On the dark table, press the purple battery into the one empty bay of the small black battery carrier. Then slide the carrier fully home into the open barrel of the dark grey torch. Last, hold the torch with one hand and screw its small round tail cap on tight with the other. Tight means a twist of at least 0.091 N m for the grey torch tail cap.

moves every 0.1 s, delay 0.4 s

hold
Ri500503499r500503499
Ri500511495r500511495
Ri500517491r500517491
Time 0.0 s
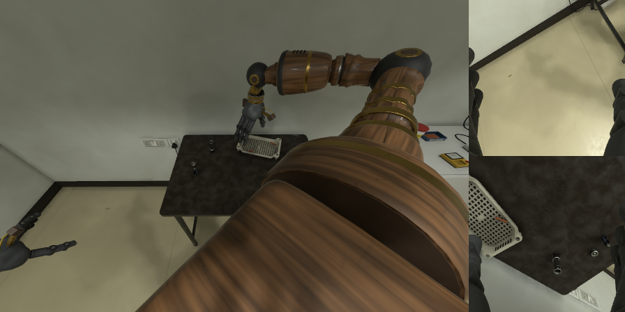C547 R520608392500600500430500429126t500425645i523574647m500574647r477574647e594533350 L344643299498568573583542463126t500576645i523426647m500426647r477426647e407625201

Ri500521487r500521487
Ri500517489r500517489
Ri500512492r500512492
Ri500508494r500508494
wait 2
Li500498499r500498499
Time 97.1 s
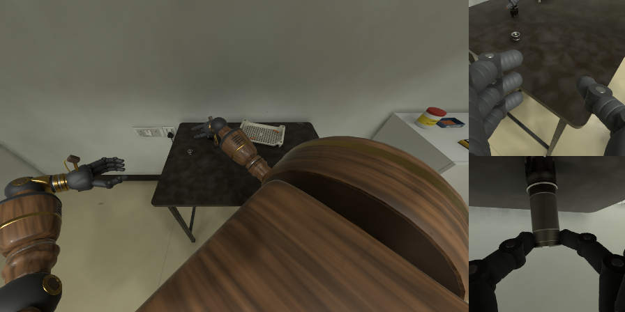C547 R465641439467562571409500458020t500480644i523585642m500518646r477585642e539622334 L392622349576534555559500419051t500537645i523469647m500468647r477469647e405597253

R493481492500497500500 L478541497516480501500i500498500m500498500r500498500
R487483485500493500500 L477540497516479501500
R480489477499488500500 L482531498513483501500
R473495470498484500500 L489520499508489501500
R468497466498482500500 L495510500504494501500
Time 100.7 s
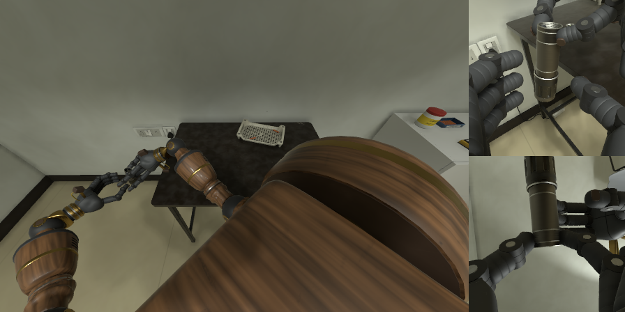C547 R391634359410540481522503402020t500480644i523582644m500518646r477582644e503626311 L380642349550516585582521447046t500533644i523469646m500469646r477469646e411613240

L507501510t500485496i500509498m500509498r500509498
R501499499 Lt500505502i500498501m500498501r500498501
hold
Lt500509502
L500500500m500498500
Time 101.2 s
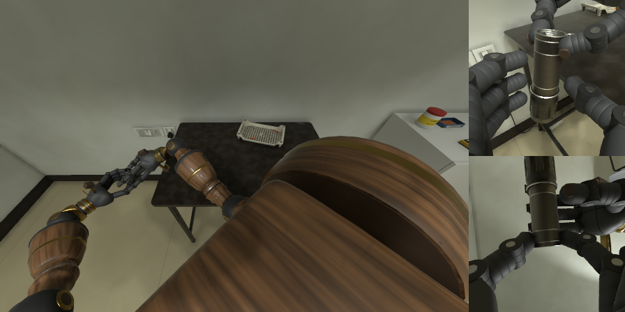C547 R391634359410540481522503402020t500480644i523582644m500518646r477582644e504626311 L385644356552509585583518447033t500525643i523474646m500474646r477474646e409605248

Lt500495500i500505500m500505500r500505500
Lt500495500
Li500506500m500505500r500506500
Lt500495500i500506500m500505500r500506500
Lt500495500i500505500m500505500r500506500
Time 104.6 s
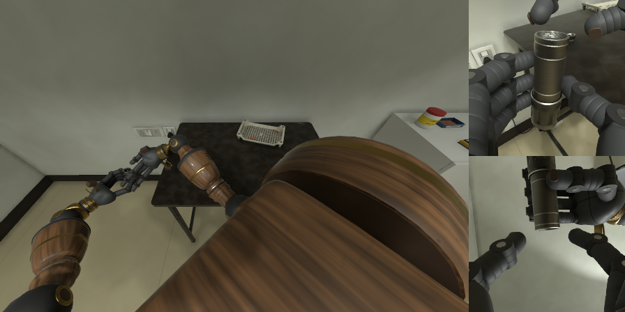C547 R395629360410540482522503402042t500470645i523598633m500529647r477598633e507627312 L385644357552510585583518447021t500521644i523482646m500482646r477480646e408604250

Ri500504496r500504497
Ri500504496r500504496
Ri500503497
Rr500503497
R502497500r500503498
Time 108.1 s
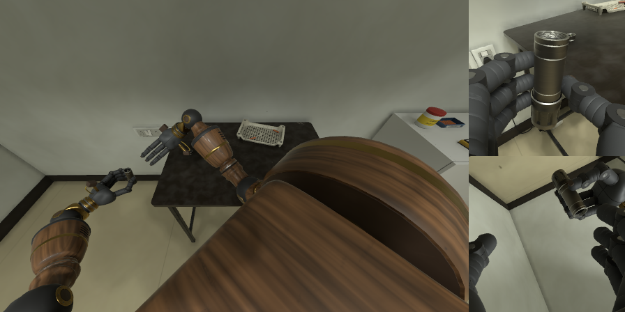C547 R418624375426565485486463408094t500441646i523553647m500552647r477552647e515622328 L385644357552510585583518448021t500521644i523482646m500482646r477480646e409604249

R512513522489524482500t500511500i500489500m500495500r500494500
R512514522491525483500t500510500i500495500m500495500r500495500
R512514522493526484500t500510500i500496500r500496500
R513514523496527485500t500512500 Lt500469484i500519493m500518493
R513514523497527485500t500504499i500496499m500497499r500497499
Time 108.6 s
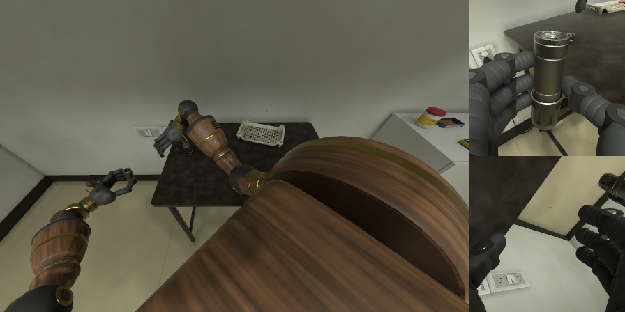C547 R425632388447584489439453436066t500451645i523536647m500534647r477535647e509614335 L385644357552510585583518448021t500521644i523482646m500482646r477480646e409604249

R513514522498528486500t500515497i500491498m500491498r500491498
R512513521499528486500t500502500i500499500m500499500r500499500
R511513520498525485500t500513497i500496499m500495499r500495499
R509511519497522485500t500499501i500504501m500504501r500504501
R507507513497517488500 L501499499
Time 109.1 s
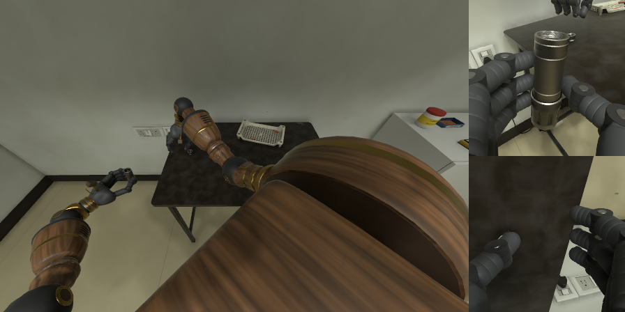C547 R432640401471596497406471481047t500465645i523529647m500529647r477529647e503607339 L385644357552510585583518448021t500521644i523482646m500482646r477480646e408604249

R504503507499510493500i500504501
R503502504500504497500
R502501502500501499500
hold
hold
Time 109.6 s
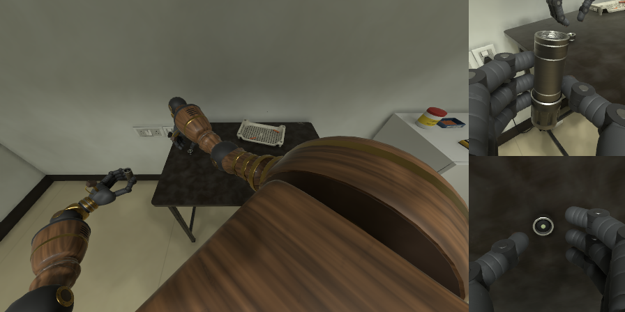C547 R438647410495600500403495522036t500473644i523526646m500526646r477526646e494593344 L385644357551510585583518448021t500521644i523482646m500482646r477480646e409604249

hold
R500499499
hold
R500503499
R499516500
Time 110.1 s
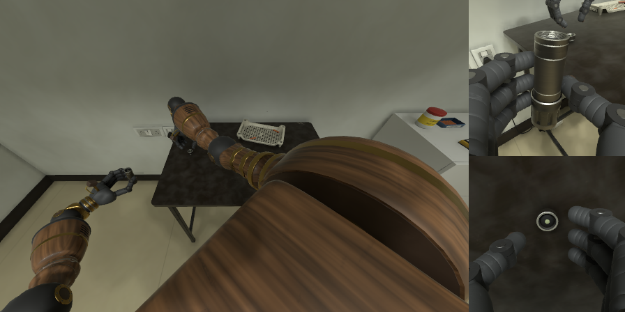C547 R439648412500600500404500529041t500470645i523529647m500529647r477529647e492590345 L386644358552510585583518447021t500521644i523482646m500482646r477480646e408603250

R499527501
R500523501
R500513500
R500507500
R500506500
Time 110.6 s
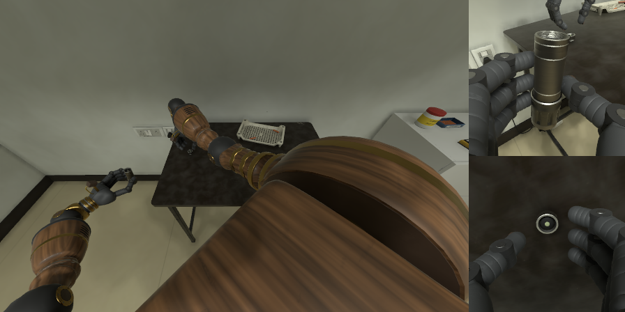C547 R439651412500600500404500528041t500470645i523529647m500529647r477529647e492590345 L386644357552510585583518447021t500521644i523482646m500482646r477480646e409604250

hold
hold
L500499500
hold
Rt500505500i500495500m500495500r500495500
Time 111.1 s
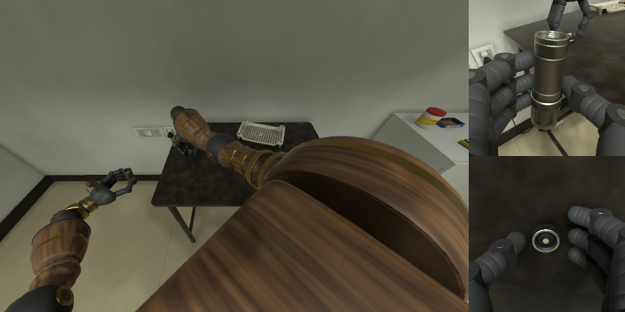C547 R439659412500600499404500528041t500470645i523529647m500529647r477529647e491588346 L386644357552510585583518448021t500521644i523482646m500482646r477480646e409604249

Rt500512500i500488500m500488500r500488500
Rt500505499i500497499m500497499r500497499
Rt500503500i500497500m500497500r500497500
Rt500505500i500495500m500495500r500495500
Rt500506498i500495499m500496499r500496499
Rt500513496i500493498m500493498r500493498
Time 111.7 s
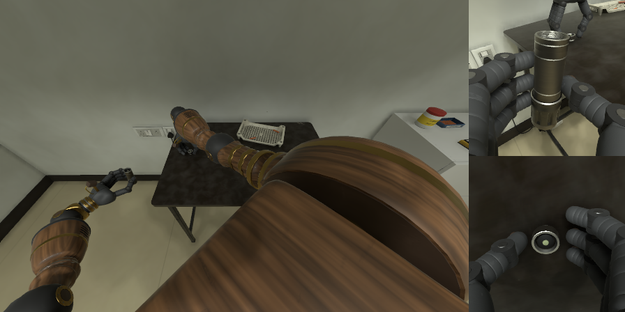C547 R439659412500600500404500528034t500473645i523525647m500525647r477525647e491588346 L385644357552510585583518447021t500521644i523482646m500482646r477480646e409604249

Rt500518493i500492497m500490497r500492497
R500498499t500516494m500489497
R499490497i500494499m500485496r500494499
R497483494501498501500i500496499m500481494r500496499
R492483491503491503500t500511496m500480494
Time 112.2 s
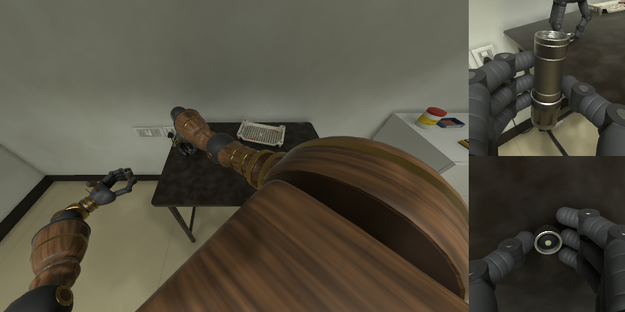C547 R439659412500600500404500528024t500480644i523517646m500521647r477518646e491588346 L385644357552510585583518447021t500521644i523482646m500482646r477480646e409604249

R490486488505484504500i500498500r500498500
R488486485507478505500t500510497
R486485481509474506500
R484484478510472506500t500509497m500485495r500500501
R483484477510472505500t500507498i500502501m500486496r500502501
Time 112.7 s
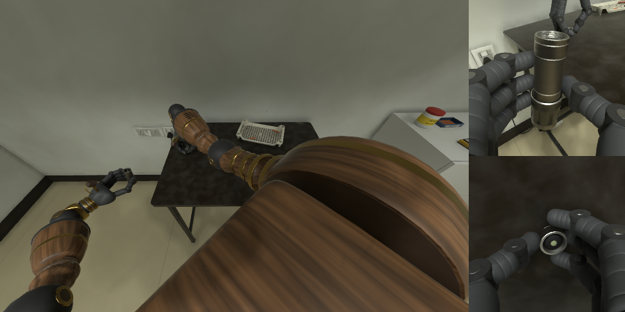C547 R437654410498600502403497522022t500485643i523509644m500524648r477510643e492594343 L385644357551510585583518448021t500521644i523482646m500482646r477480646e408604249

R483484477509472503500t500505499i500503501m500487497r500503501
R483484478509471502500t500503499i500504501m500489497r500504501
R482484477508470501500t500502499i500504501m500490497r500504501
R482484476508471500500t500501499i500504501r500504501
R481483477508471499500t500501500m500491498
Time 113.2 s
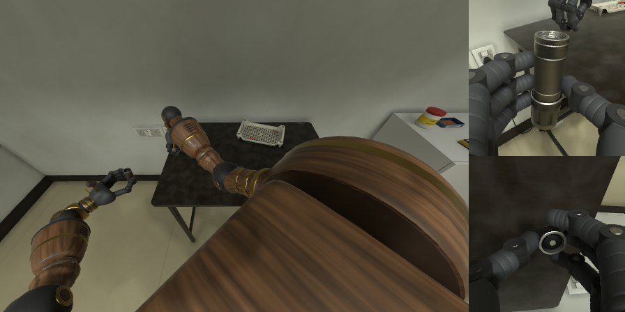C547 R428646400483598514404488473022t500484644i523508644m500523648r477509644e495609332 L385644357552510585583518448021t500521644i523482646m500482646r477480646e408604249

R481483477507470497500t500505498i500500501m500489497r500500501
R480483477506470496500t500510496i500497499m500488496r500497499
R480483477506471496500t500513496i500496499r500496499
R481482477506470496500t500511496m500488496
R481482477505470495500t500509497i500499500r500499500
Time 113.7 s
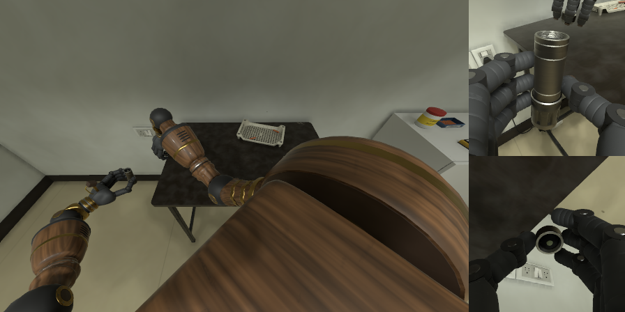C547 R418637388473595517433495426023t500481645i523514645m500521647r477514645e492613322 L385644357552510585583518448021t500521644i523482646m500482646r477480646e409604249

R480482477504470494500t500507498i500501500m500489497
R480483476504470494500t500505498r500502500
R480483477504471494500t500504499i500502501m500490498
R480483477503470494500t500503499i500502501r500502501
R481484478503470495500t500504499m500489497
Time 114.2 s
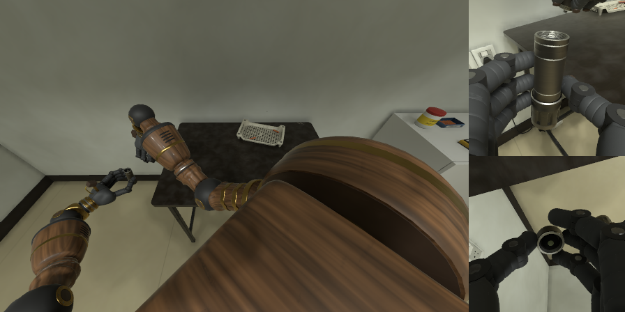C547 R409629376472595513479507402022t500482644i523511645m500522647r477511645e482609317 L385644357552510585583518448021t500521644i523482646m500482646r477480646e409604249

R482488478503470496500m500490497
R483496482503475497500m500491497r500501500
R486506487502484498500t500504499i500501500m500492498
R491511492501492499500t500503499i500502500m500493498r500501500 L501499500
R495507495500496500500r500501500
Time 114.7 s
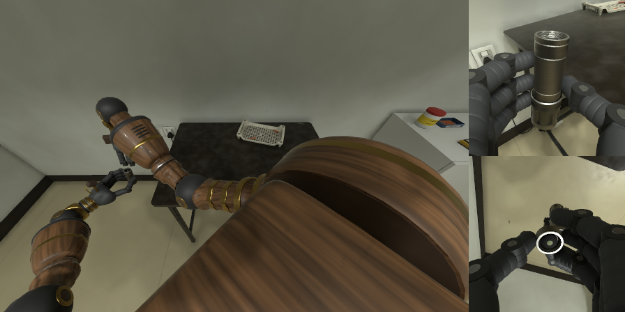C547 R397619362479598505541513410023t500481645i523513646m500521648r477513646e471598313 L385644357552510585583518448021t500521644i523482646m500482646r477480646e409604249

R498503498500498500500 L501499500
R500501501t500505498i500499500m500491497 L500499500
Rt500507498m500490497r500499500 L500500500
Rt500508498i500498500r500498500
Rt500509497m500490497r500498499
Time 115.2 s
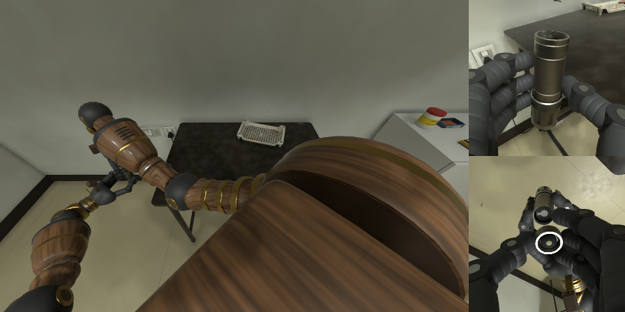C547 R390621356481598502565514425023t500480645i523514646m500521647r477514646e467595311 L386644358552510585583518447021t500521644i523482646m500482646r477480646e408604250

hold
Rt500506498m500491498
Rt500504499i500501500m500492498r500501501
Rr500502501
Rt500503499
